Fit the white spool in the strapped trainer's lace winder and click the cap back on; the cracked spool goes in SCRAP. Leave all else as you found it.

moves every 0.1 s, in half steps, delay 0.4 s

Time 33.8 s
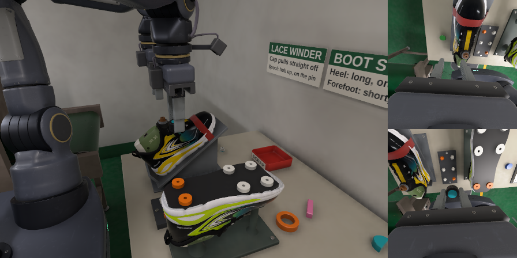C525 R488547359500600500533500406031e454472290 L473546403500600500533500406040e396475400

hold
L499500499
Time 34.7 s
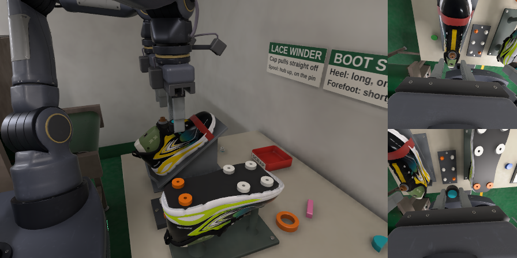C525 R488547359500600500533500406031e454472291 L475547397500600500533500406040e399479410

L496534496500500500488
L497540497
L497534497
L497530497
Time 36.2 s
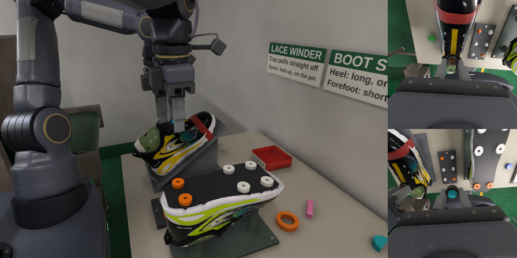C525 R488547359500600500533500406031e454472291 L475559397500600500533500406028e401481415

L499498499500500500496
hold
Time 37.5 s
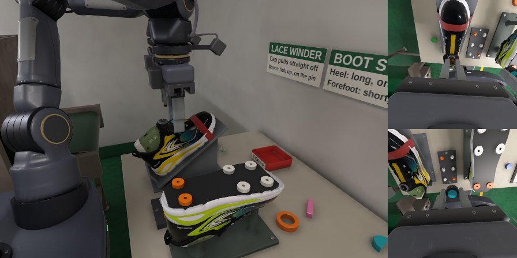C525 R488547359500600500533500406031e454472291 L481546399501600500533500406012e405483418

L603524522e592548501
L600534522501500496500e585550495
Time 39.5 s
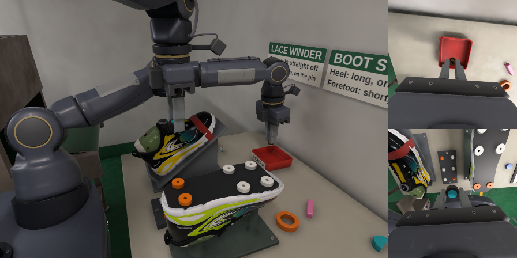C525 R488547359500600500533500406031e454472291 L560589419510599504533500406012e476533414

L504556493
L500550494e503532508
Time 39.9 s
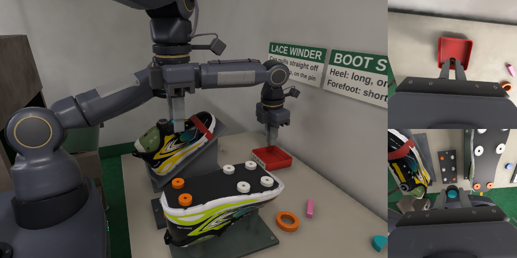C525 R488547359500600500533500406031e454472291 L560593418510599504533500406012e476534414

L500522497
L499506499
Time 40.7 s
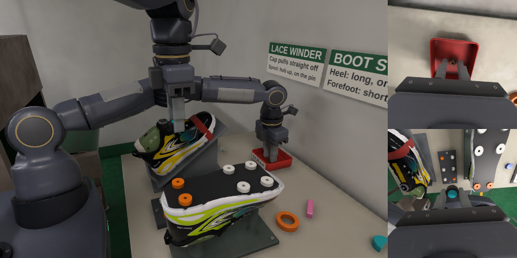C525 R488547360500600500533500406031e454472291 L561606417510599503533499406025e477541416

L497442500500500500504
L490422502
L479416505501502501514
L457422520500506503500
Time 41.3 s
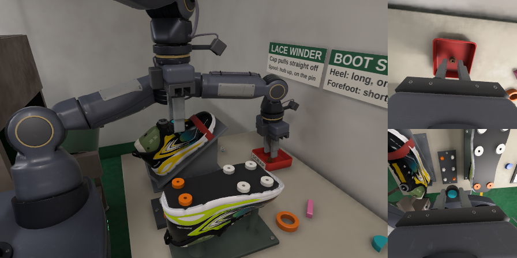C525 R488547360500600500533500406031e454472291 L561599418510599503533500406025e477538415

L412488541499510507500e434478564
L412504544497512506500
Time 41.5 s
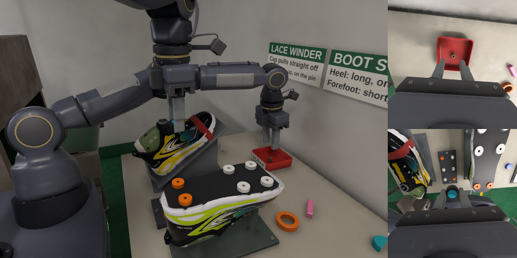C525 R488547360500600500533500406031e454472291 L559590418510599503532500405039e475533416

L414516542497512506500
L419532536499512507500
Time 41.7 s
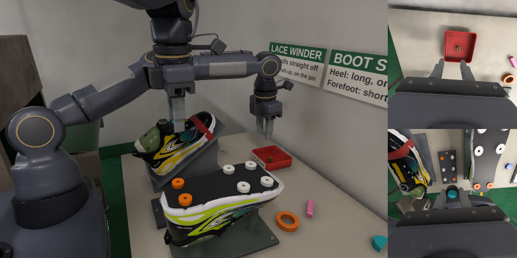C525 R488547359500600500533500406031e454472291 L552584422509600503529500404039e469527421

L430544533499510507500
L447546524497508506500
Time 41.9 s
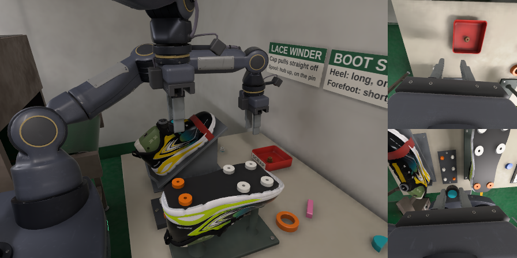C525 R488547360500600500533500406031e454472291 L541583428506600502524501403039e457523432

L465536514499506504500
L485518505
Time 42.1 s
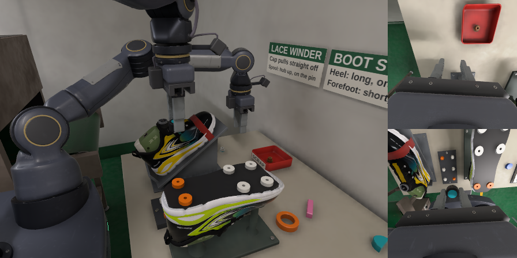C525 R488547360500600500533500406031e454472291 L534584431504600501521500402039e453522435

L494504500
hold
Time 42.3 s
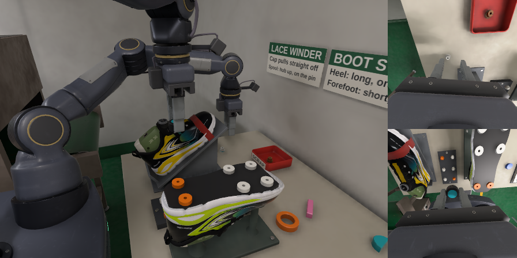C525 R488547360500600500533500406031e454472291 L526589435502600501517500401039e447522439

hold
L500520497500500500492
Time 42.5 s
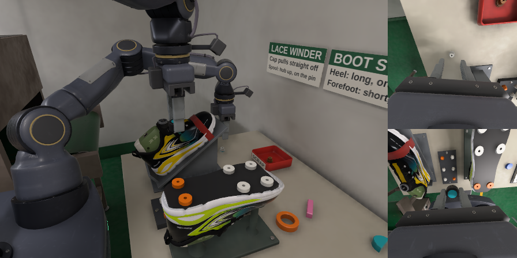C525 R488547360500600500533500406031e454472291 L522594437500600500514500401039e444523441

L503540497500500500488e507528507
L503544497
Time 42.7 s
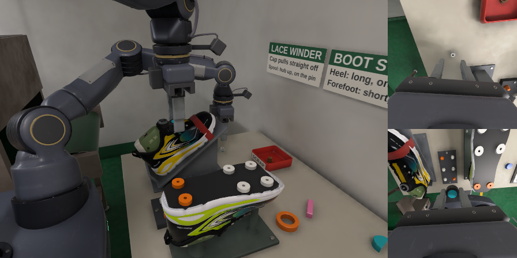C525 R488547360500600500533500406031e454472291 L522594437500600500514500401039e444523441

L501538499
L500532497
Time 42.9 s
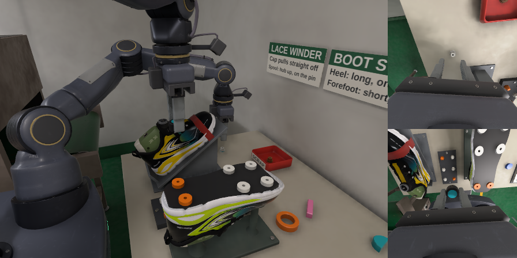C525 R488547360500600500533500406031e454472291 L522596437500600500514500401039e444524441

L500526497
L499514499
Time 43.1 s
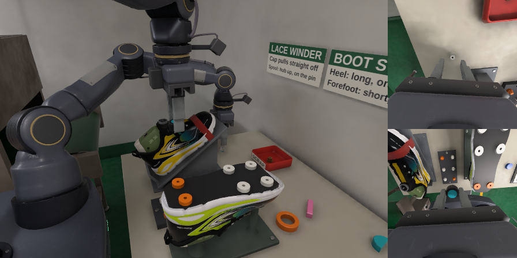C525 R488547360500600500533500406031e454472291 L522600437500600500514500401037e445526442

L499502499
hold
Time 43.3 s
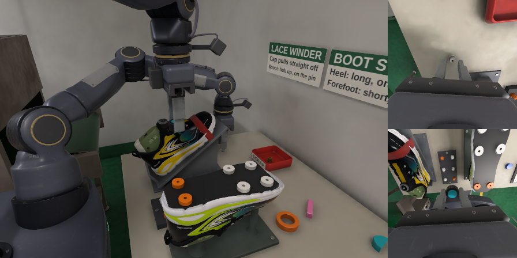C525 R488547360500600500533500406031e454472291 L522604437500600500514500401027e446528442

hold
hold
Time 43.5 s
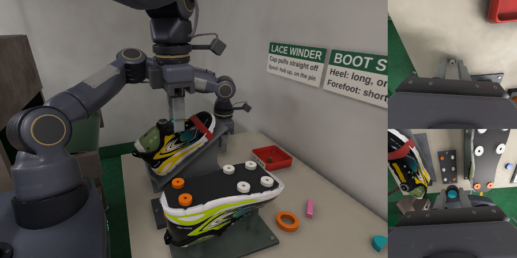C525 R488547360500600500533500406031e454472291 L522607437500600500514500401027e446529442

L499498499500500500481
hold
hold
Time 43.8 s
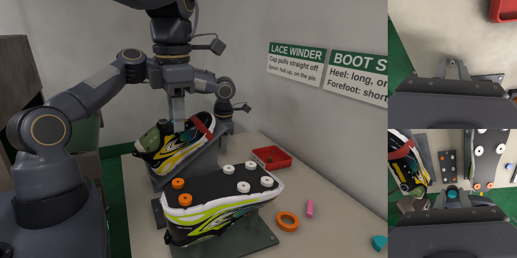C525 R488547360500600500533500406031e454472291 L522607437500600500514500401027e446530442

hold
hold
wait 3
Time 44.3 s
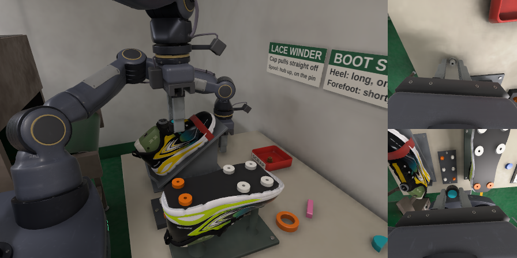C525 R488547360500600500533500406031e454472291 L522607437500600500514500401022e446530442

L500466497
L498434496
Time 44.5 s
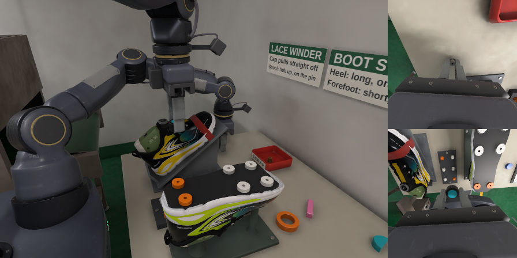C525 R488547360500600500533500406031e454472291 L522607437500600500514500401012e446530442

L500408489501498499500e493462490
L501398482500496500500e495460485
L502392477500496500500e501456479
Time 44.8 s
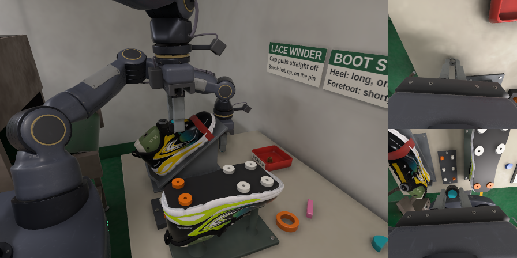C525 R488547360500600500533500406031e454472291 L522607437500600500514500401012e446530442

L502394472500496500500e504458476
L501392470500494500500e503458473
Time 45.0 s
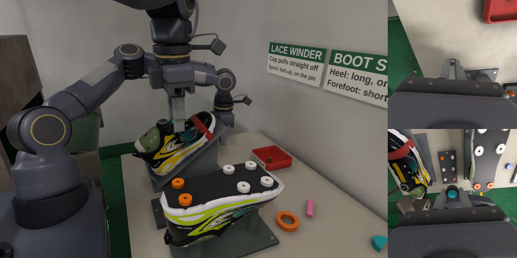C525 R488547360500600500533500406031e454472291 L522598437500600500514500401012e445526441

L495394468500494500500e501458473
L482398461500494500500e491456475
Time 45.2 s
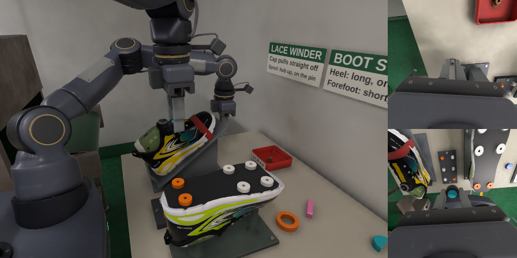C525 R488547360500600500533500406031e454472291 L523587435500600500516500401012e444521440

L468412456500492500500e480456481
L446428449500492500500
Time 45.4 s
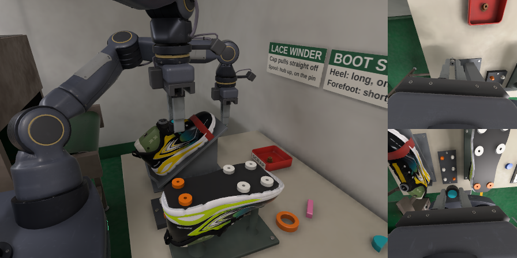C525 R488547360500600500533500406031e454472291 L523575432500600500518500402012e444517438

L428444443500494500500
L416468443499494501500
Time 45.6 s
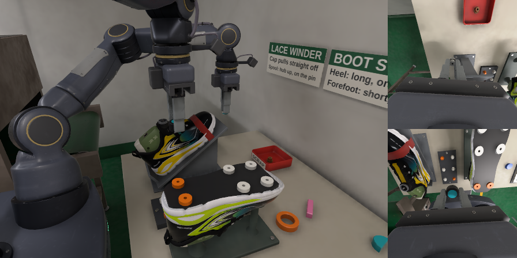C525 R488547360500600500533500406031e454472291 L522564429501600500520500402012e444512435

L409484442499494501500e422456490
L405494443499494501500e419458484
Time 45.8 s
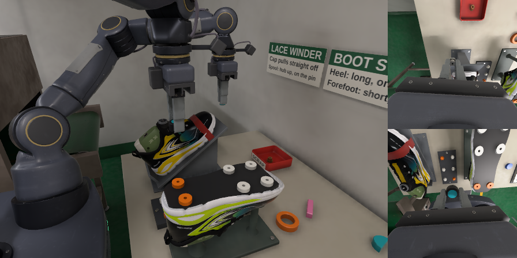C525 R488547360500600500533500406031e454472291 L518555424501600500523500403012e441507432

L405498443499494501500e414454471
L405498443499494501500e411448455
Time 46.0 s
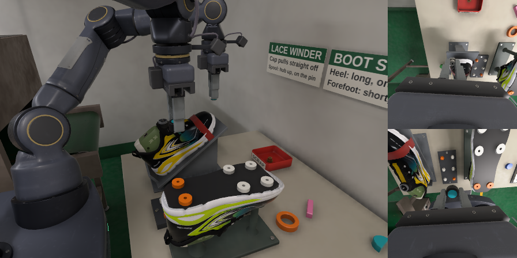C525 R488547360500600500533500406031e454472291 L510549418501600500525500403012e434500431

L408498446500494500500e410446438
L424500456500494500500
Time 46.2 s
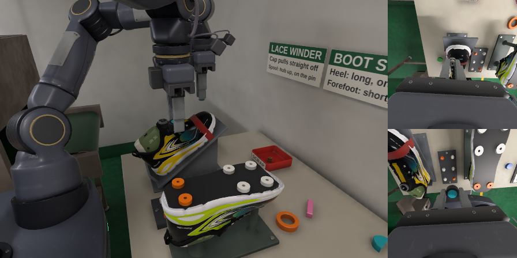C525 R488547360500600500533500406031e454472291 L500548412501600500527500404012e425495430

L444502466
L471500481
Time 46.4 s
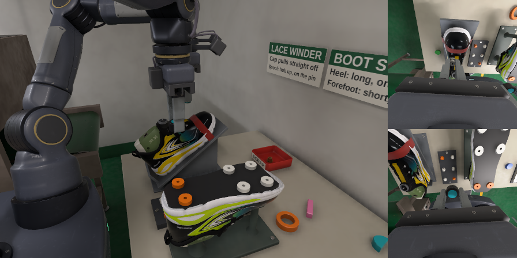C525 R488547360500600500533500406031e454472291 L490548406501600500530500404012e416490426

L490500493499500501500
hold
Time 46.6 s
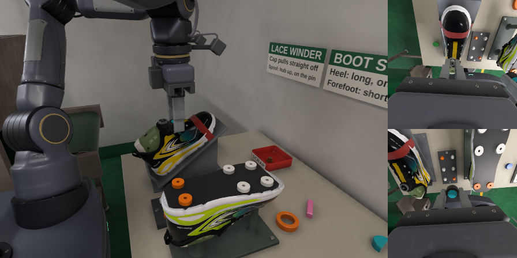C525 R488547360500600500533500406031e454472291 L480548400501600501532500405012e406484420

hold
L497518497
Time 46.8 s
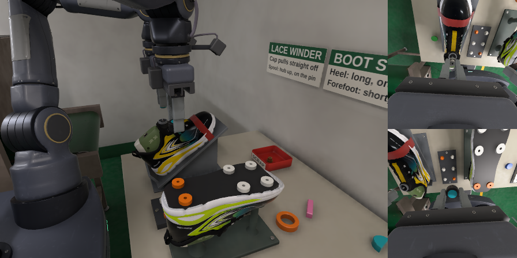C525 R488547359500600500533500406031e454472291 L475548397501600500533500406012e398478409

L497536497
L497536497
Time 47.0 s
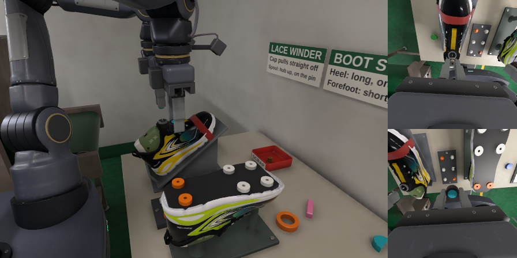C525 R488547360500600500533500406031e454472291 L475548397500600500533500406012e398478409

L497526497
L499518499
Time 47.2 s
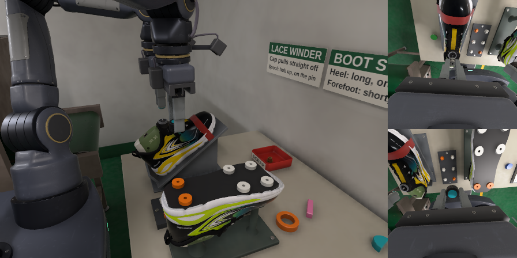C525 R488547360500600500533500406031e454472291 L475550397500600500533500406012e398478410

L499514499
L499514499
